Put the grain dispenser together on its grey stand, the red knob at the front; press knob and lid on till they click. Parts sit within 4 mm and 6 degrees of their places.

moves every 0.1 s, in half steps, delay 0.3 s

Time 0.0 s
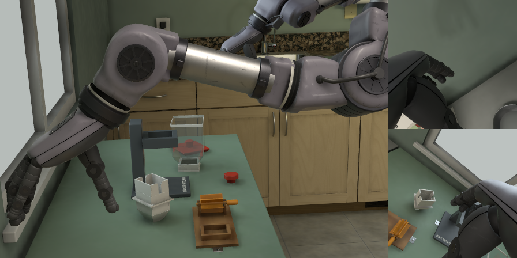C516 R525577631500600500400500496096t515488623i526605624m505606625r484606622l460602603e622513669 L455577434500600500600500504096t515512623i526395624m505394625r484394622l460398603e556543456

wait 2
Rr501490501l500498501
Rr504458494l505476507
Rr505437467l511447495
Rr503451447l512441467
Rr501480456l507465454
Rr500498479l501492468
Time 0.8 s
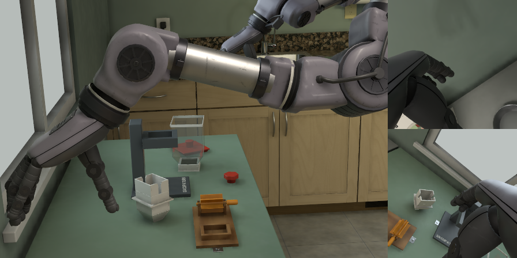C516 R525577631500600500400500496096t515488623i526605624m505606625r487574619l464585609e622513669 L455577434500600500600500504096t515512623i526395624m505394625r484394622l460398603e556543456

Rr500501493l499502486
Rl500501494
L500486500
L500466500
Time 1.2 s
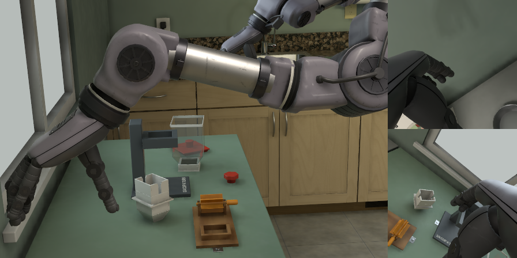C516 R525577631500600500400500496096t515488623i526605624m505606625r489540568l473537564e622513669 L455577434500600500600500504096t515512623i526395624m505394625r484394622l460398603e556543456

L498442499
L500424500
L500418500
L500426500
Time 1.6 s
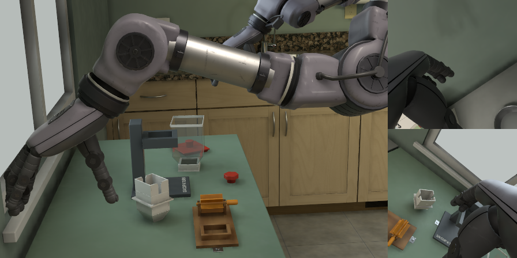C516 R526577631500600500400500496096t515488623i526605624m505606625r489540566l473538560e622513669 L455572434500600500600500504096t515512623i526395624m505394625r484394622l460398603e556542455

L500440500
L500454500
L500472500
hold
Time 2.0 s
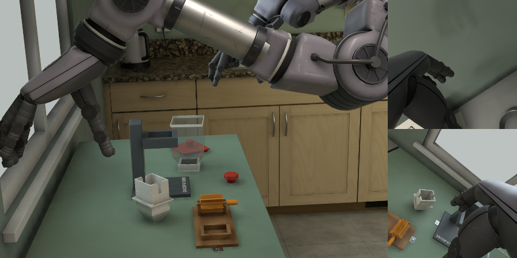C516 R525577631500600500400500496096t515488623i526605624m505606625r489540566l473538560e622513669 L455556434500600500600500504096t515512623i526395624m505394625r484394622l460398603e553539452

hold
hold
hold
R500502500 L500502500
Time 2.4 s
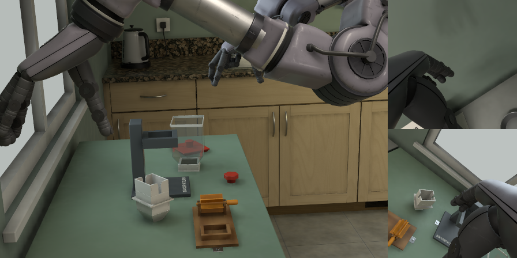C516 R525577631500600500400500496096t515488623i526605624m505606625r489540566l473538560e622513669 L455550434500600500600500504096t515512623i526395624m505394625r484394622l460398603e551537450

R500512500e500512500 L500512500e499510502
R500528500e498524504 L500528500e497528501
R500542500e502546494 L500544500e500542500
R500550500e510564481 L500550500e502544501
R501550498e512564477 L500550500e502544501
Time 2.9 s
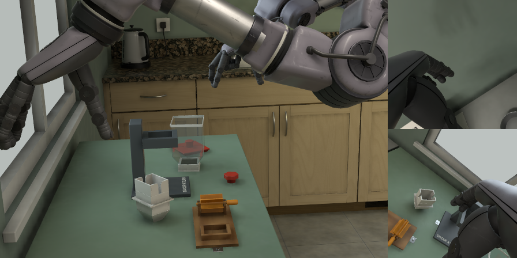C516 R525579631500600500400500496096t515488623i526605624m505606625r489540566l473538560e622514669 L455552434500600500600500504096t515512623i526395624m505394625r484394622l460398603e551538450

R500546500e505552489 L500546500e500542500
R498536499e494532508 L500534500e498540499
R498522499e483504530 L500520500e494532498
R500506500e488492523
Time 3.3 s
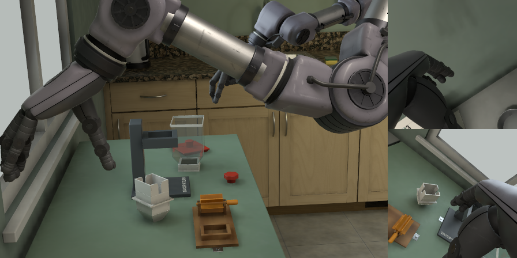C516 R526589631500600500400500496096t515488623i526605624m505606625r489540566l473538560e624526666 L455563434500600500600500504096t515512623i526395624m505394625r484394622l460398603e551547451

Re497494507
hold
hold
hold
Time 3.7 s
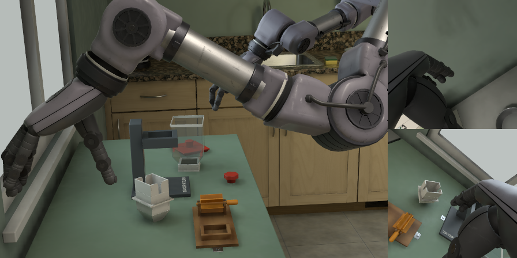C516 R525593631500600500400500496096t515488623i526605624m505606625r489540566l473538560e622529669 L455567434500600500600500504096t515512623i526395624m505394625r484394622l460398603e551553450

R479512493504492502500t500503501i500497501m500497500
R454526485507484503500t500505501i500495501m500495500
R431538469509476504500m500495500
R418542468511470505500t500504501i500495500m500495500
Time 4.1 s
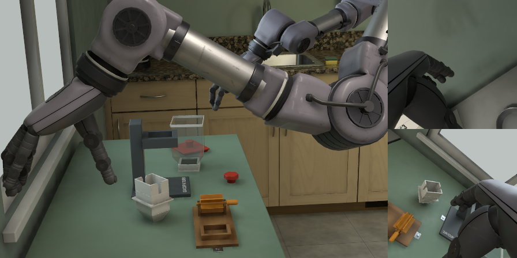C516 R525593632500600501400500495096t515488623i526605624m505606625r489540566l473538560e622529669 L455567434500600500600500504096t515512623i526395624m505394625r484394622l460398603e551553450

R413546465511468505500t500505500i500496500m500495500
R414546468513470505500t500507501i500498500m500498500
R416546469513470505500t500519501i500493501m500492500r500500498l500500498
R416546469513468505500t500500499i500499500m500499500r500500501l500499500
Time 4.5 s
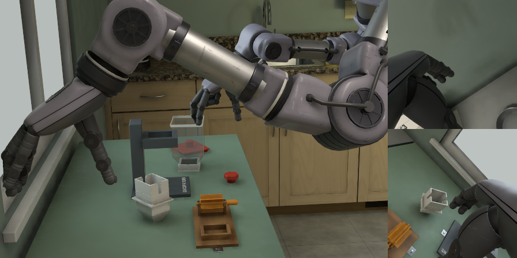C516 R512600627497600506402498480092t515493624i525599626m505600625r489540566l473538560e617558642 L455567434500600500600500504096t515512623i526395624m505394625r484394622l460398603e551553450

R414546468513468505500t500495499r500500501
R413546470513470505500l500500501
R419544470513472505500
R428540474511474505500
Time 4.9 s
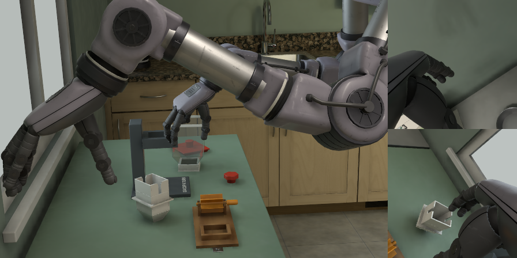C516 R491612619490599514411498455076t515503625i525594626m505595625r489540566l473537559e599571622 L455567434500600500600500504096t515512623i526395624m505394625r484394622l460398603e551553450

R444532479507478505500
R461522486505486504500
R481512494504492502500
hold
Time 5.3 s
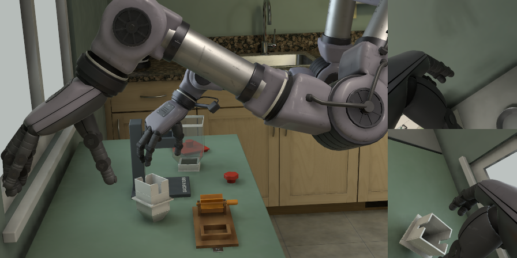C516 R474621613484597520422500437084t515498624i525596626m505597625r489540566l473537560e580574611 L455567434500600500600500504096t515512623i526395624m505394625r484394622l460398603e551553450

hold
hold
R497520503499502502500
R495540507499504502500t500502500i500499500m500498500
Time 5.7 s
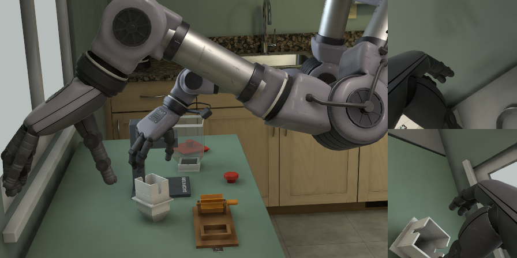C516 R470623612482596521426500433084t515498624i525596626m505597625r489540566l473537560e575573609 L455567434500600500600500504096t515512623i526395624m505394625r484394622l460398603e551553450

R495548507t500504500
R495544507t500512501i500495501m500494500r500500498l500500498
R495538507t500502500i500498500m500498500r500500499l500500499
R498532506t500501500i500497500m500496500r500500501l500500501
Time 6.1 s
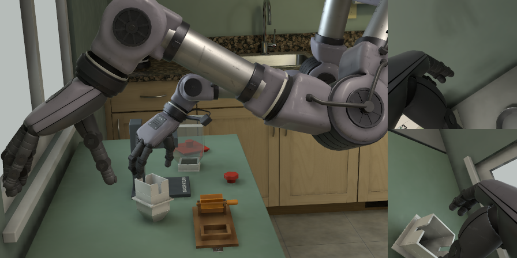C516 R470629612482596520424499435082t515499624i525595626m505596625r489540566l473537560e574573609 L455567434500600500600500504096t515512623i526395624m505394625r484394622l460398603e551553450

R498528504r500500501l500500501
R497524503t500499500i500501500m500499500
Rt500514500i500495500m500494500r500500498l500500499
R500504500t500499500i500501500m500499500r500499500l500501500
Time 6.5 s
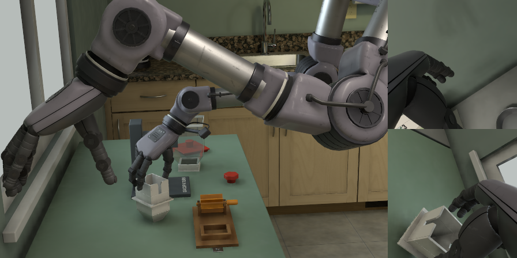C516 R469636614482596520424499435073t515504625i525592626m505592625r489540566l473537559e572573610 L455567434500600500600500504096t515512623i526395624m505394625r484394622l460398603e551553450

Rt500498500r500500501l500500501
Rt501508499i500495500m500493499r500500499l500500499
Rt500499499i500501499m500498500r500501500l500499500
Rt500500499i500499499m500497500
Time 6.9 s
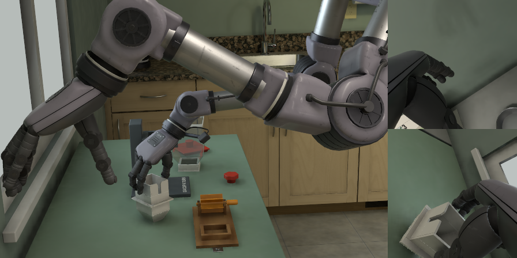C516 R468639614481596521424499435063t515510625i524589626m505587625r489540565l473538559e571572610 L455567434500600500600500504096t515512623i526395624m505394625r484394622l460398603e551553450

Rt500499500i500497500m500496501r500500501l500500501
Rt500501500i499492500m500491500
Ri499490500m500495500
Ri499490500m500501500
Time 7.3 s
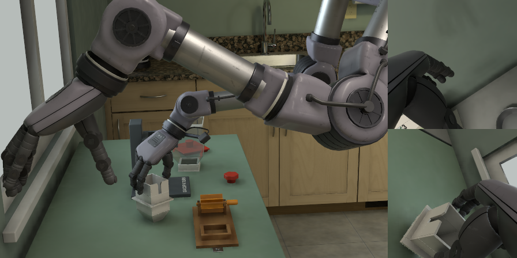C516 R468639614481596521424499435063t515509624i524589625m505584625r489540566l473537559e571572610 L455567434500600500600500504096t515512623i526395624m505394625r484394622l460398603e551553450

Rt500512500i500497500m500495499r500500499l500500499
Rt502529496i499492499m500487497r500500497l500500497
Rt503542489i499484497m500480494
Rt503541489i499482497m500479494r500500497l500500497
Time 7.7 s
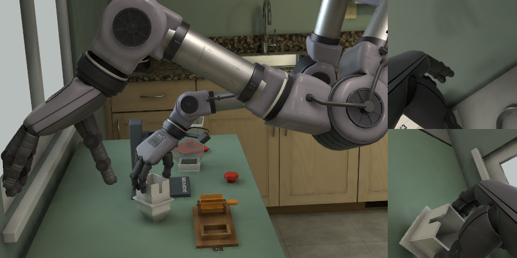C516 R468639614481596521424499435056t515508624i523579626m505580626r489540566l473537560e571572610 L455567434500600500600500504096t515512623i526395624m505394625r484394622l460398603e551553450

Rt504542488i498479496m500476493r500500497
Rr500500497l500500498
Rr500500497l500500498
Rm500476492r500501497l500500498
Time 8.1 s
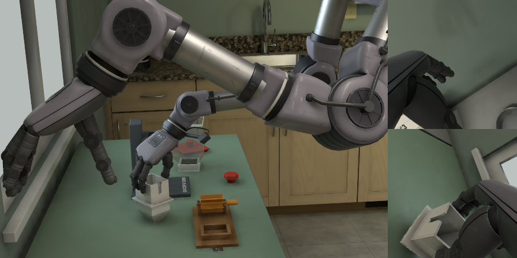C516 R468639614481596521424499435052t514513624i523580625m505580625r489540562l473537556e571572610 L455567434500600500600500504096t515512623i526395624m505394625r484394622l460398603e551553450

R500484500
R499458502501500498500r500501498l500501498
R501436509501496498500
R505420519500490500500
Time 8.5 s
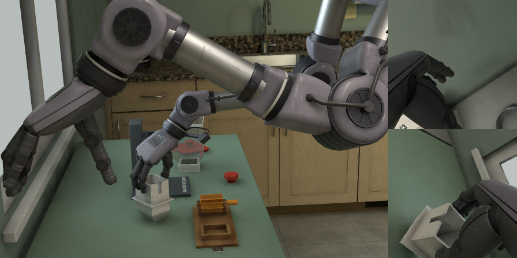C516 R468639614481596521424499435052t514513625i523579625m505579625r488541558l473537554e571572610 L455567434500600500600500504096t515512623i526395624m505394625r484394622l460398603e551553450

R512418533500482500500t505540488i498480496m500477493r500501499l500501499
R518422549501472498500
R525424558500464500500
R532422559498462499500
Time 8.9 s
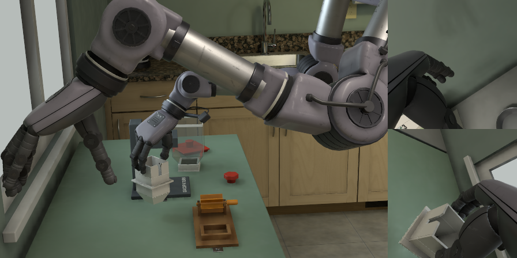C516 R469625616481596520428500431052t514513625i523579625m505579625r488542557l473538552e573572613 L455567434500600500600500504096t515512623i526395624m505394625r484394622l460398603e551553450

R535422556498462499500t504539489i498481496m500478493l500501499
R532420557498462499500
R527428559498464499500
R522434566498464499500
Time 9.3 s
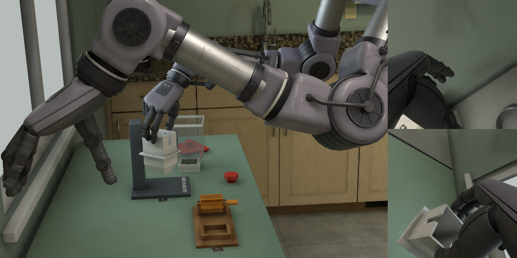C516 R475608628476596515448500415052t515513624i523579625m505579625r488542556l472539551e576567635 L455567434500600500600500504096t515512623i526395624m505394625r484394622l460398603e551553450

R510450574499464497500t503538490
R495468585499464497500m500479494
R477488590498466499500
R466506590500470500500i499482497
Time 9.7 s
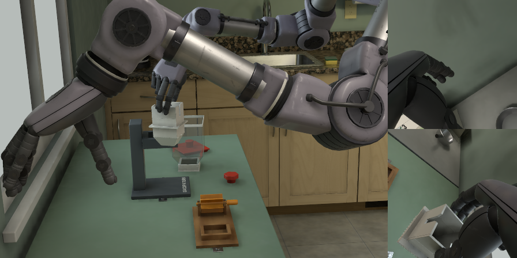C516 R480593641473596508473500404052t515512624i523579625m505579625r488542556l472540551e578550661 L455567434500600500600500504096t515512623i526395624m505394625r484394622l460398603e551553450

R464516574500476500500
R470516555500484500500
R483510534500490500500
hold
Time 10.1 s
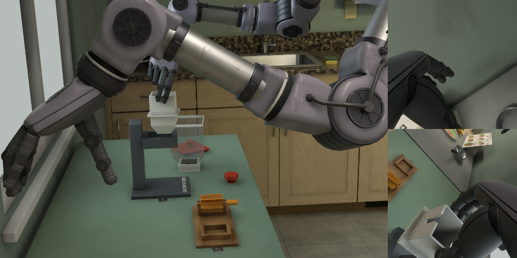C516 R475592659472596501497500400052t515512624i523579625m505579625r488542556l472540551e566542666 L455567434500600500600500504096t515512623i526395624m505394625r484394622l460398603e551553450

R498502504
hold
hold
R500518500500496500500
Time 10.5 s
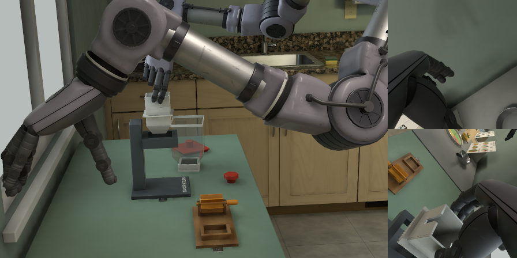C516 R472593665472596498503499400052t515512624i523579625m505579625r488542556l472540551e556542662 L455567434500600500600500504096t515512623i526395624m505394625r484394622l460398603e551553450

R503540499500494500500
R501546498
R500542500500498500500
R500536500
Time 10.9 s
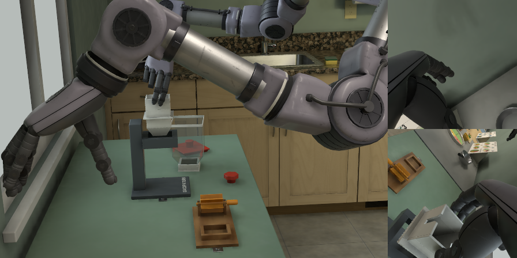C516 R472596665472596498505499400052t515512624i523579625m505579625r488542556l472540551e555542661 L455567434500600500600500504096t515512623i526395624m505394625r484394622l460398603e551553450

R500530500
R500528500
R500524500
R500514500
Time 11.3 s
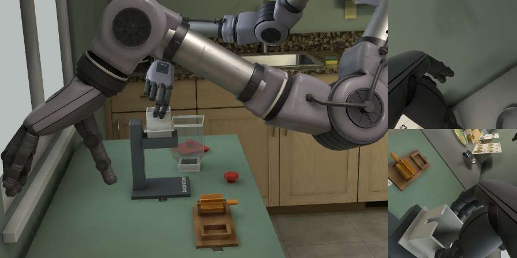C516 R472605665472596497506499400052t515512624i523579625m505579625r488542556l472540551e552544657 L455567434500600500600500504096t515512623i526395624m505394625r484394622l460398603e551553450

hold
R500502500
hold
Rt502529494i499486498m500484496
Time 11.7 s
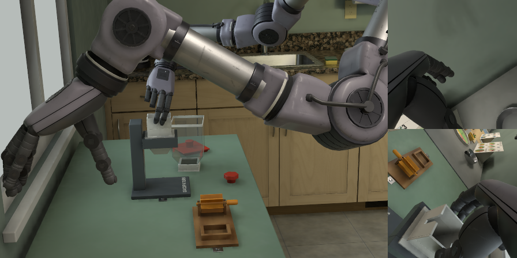C516 R472609665472596497506499400052t515512624i523579625m505579625r488542556l472540551e550545655 L455567434500600500600500504096t515512623i526395624m505394625r484394622l460398603e551553450

Rt501510499i500495500m500494499
Rt500499500i500501500m500500501
Rm500501500
Ri500501500
Rt501500500i500501500m500501500
Rt500498500i500503500m500503500
Rt500494500i501506500m500506500r500499503l500499502
Rt500496500r500499505l500499504
Rt500499500i500502500m500501500r500499505l500499505
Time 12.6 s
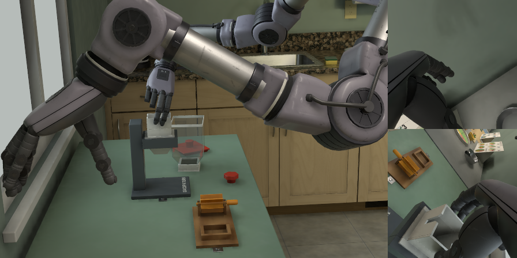C516 R472609665472596497506499400057t515510624i524582625m505581626r488542556l472540551e550545655 L455567434500600500600500504096t515512623i526395624m505394625r484394622l460398603e551553450

R500496500t500499500i500502500m500502500r500499505l500499505
R504476500t500496500i501505500m500506500r500499505l500499504
R512452498t500502500i500499500m500498500l500499504
R528444486502500496500t500507500i499493500m500492500
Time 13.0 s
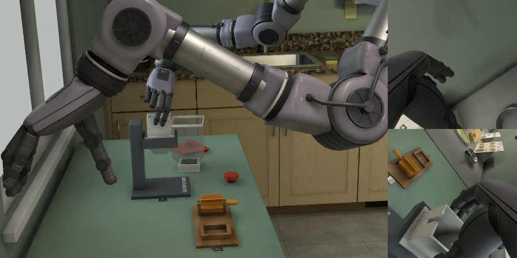C516 R472609665472596497506499400066t515506624i524587626m505586626r489541561l473539555e550545655 L455567434500600500600500504096t515512623i526395624m505394625r484394622l460398603e551553450

R543452464502498494500t500511500i499489500m500488500
R561480439504496491500t500511500i499489500m500489499
R569508425503496488500t500510500i500495500m500495499
R568536422500498489500t500503500i500495500m500496500
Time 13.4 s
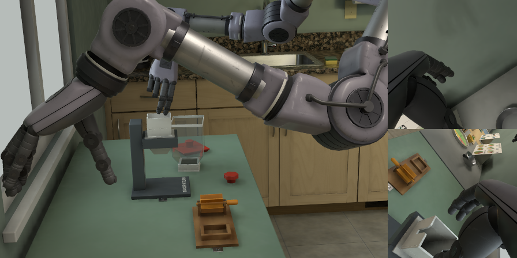C516 R475601664473596498506500400064t515507624i524586626m505585626r489540566l473538560e557544660 L455567434500600500600500504096t515512623i526395624m505394625r484394622l460398603e551553450

R565552428499498491500t500503500m500498500
R561560432499500491500t500503499i500496499m500497499l500500499
R558564433501500492500t501514497i499492498m500493498r500500498l500500498
R558568435500500494500t500501500i500499500m500499500r500500501l500500499
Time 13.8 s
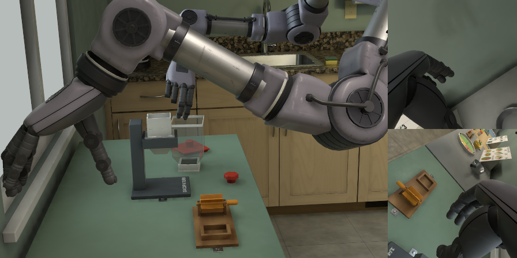C516 R491603648480598501508503400042t515518625i523575626m505574625r489540566l473538560e572546663 L455567434500600500600500504096t515512623i526395624m505394625r484394622l460398603e551553450

R558572435500502496500i500502501m500502501r500500501l500500501
R556570439500504496500t499494501l500500501
R556568439500504496500
R556564439500504496500
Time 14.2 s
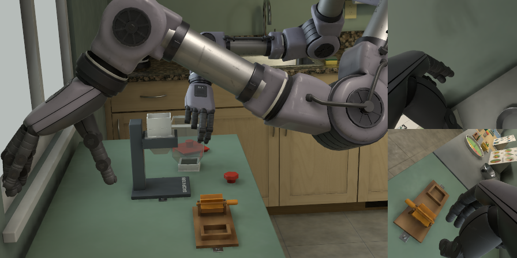C516 R504617634486599501508503400031t515525624i523571625m505571624r489540566l473538559e583555655 L455567434500600500600500504096t515512623i526395624m505394625r484394622l460398603e551553450

R550558443499504497500
R542546452499504497500
R529530467
R515514485
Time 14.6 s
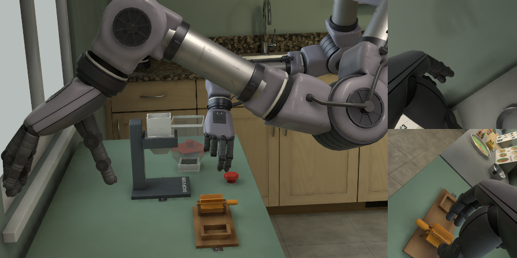C516 R516631621489599502505502400037t515521624i523573626m505573625r489540566l473538559e593564642 L455567434500600500600500504096t515512623i526395624m505394625r484394622l460398603e551553450

R504506495
hold
hold
R498518499
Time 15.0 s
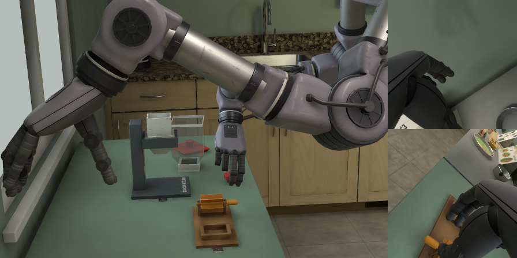C516 R521637615490599501504502400037t515521624i523573626m505573625r489540566l473538559e599567634 L455567434500600500600500504096t515512623i526395624m505394625r484394622l460398603e551553450

R496538498500502500500t500501500i500499500m500498500
R496546498t501504500i500497500
R498544499t500501500i500498500m500499500
R497536501t500503500i500496500m500497500
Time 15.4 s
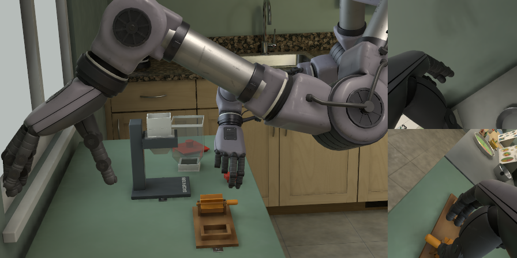C516 R521640615490599501504502400037t515521624i523573626m505573625r489540566l473538559e598568633 L455567434500600500600500504096t515512623i526395624m505394625r484394622l460398603e551553450

R497532501t500505499i500496499m500497499
R499528502t502519495i499490497m500491497r500500497l500500498
R498524499t500500501i500499500m500498500r500499500l500499500
Rt500502500i500499500m500499500r500499500l500500501
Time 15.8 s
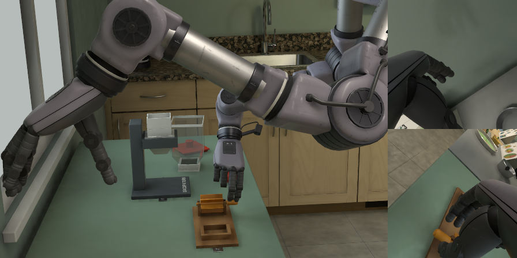C516 R520648615490599501503502400032t515523624i523570626m505571625r489540566l473538559e595569629 L455567434500600500600500504096t515512623i526395624m505394625r484394622l460398603e551553450

R500504500t500503500i500498500m500498500r500500499l500501499
Rt500496501i500502501m500502501r500501501l500501500
Rt499498501i500500501m500500501
Rt499495501i500498501m500497501
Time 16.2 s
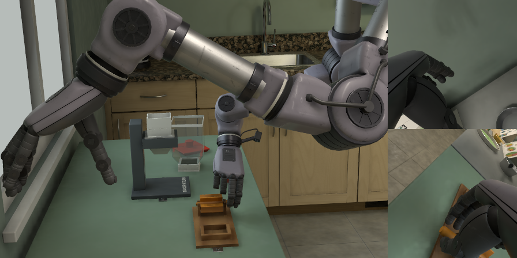C516 R520653615490599501503502400019t516531623i522565624m505566624r489539565l473537559e592570627 L455567434500600500600500504096t515512623i526395624m505394625r484394622l460398603e551553450

Ri500495500
Ri500495500m500496500
Ri499495500m500495500
Ri500495500m500495500
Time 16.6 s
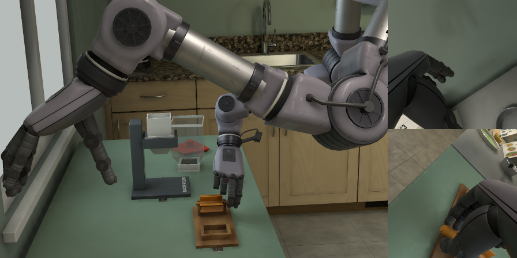C516 R520653615490599501503502400020t515529624i522563625m505564625r489540566l473538559e592570627 L455567434500600500600500504096t515512623i526395624m505394625r484394622l460398603e551553450

Ri499494500m500495500
Ri499494500m500495500
Rt501504500i500497499m500498499
Rt502516496i499492496m500494496r500500498l500500499
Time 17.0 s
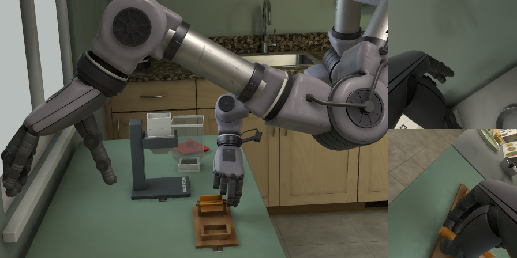C516 R520653615490599501503502400015t515528624i521557626m505558625r489540566l473538559e593570627 L455567434500600500600500504096t515512623i526395624m505394625r484394622l460398603e551553450

Rt503529489i499486493m500488493r500500497l500500497
Rt505537482i498480490m500483490r500500497
Rt505535483r500500497l500500498
Rt505535483i498478490m500481490r500500497l500500498
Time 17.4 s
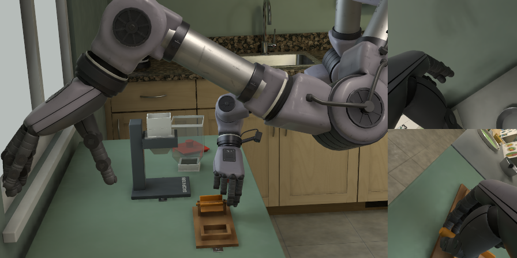C516 R520653614490599501503502400009t515531624i521555625m505556625r489540565l473538559e593570627 L455567434500600500600500504096t515512623i526395624m505394625r484394622l460398603e551553450

Ri498478489r500500497l500500498
Rr500500497l500500498
hold
R499484502r500501497l500501498
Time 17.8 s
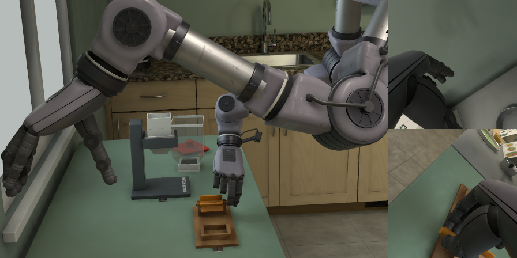C516 R520653615490599501503502400007t515533623i521555625m505555625r489541562l473538556e592570627 L455567434500600500600500504096t515512623i526395624m505394625r484394622l460398603e551553450

R498456504501498498500
R494432515
R481418529498498499500t505536482r500501499l500501498
R471414544498496499500
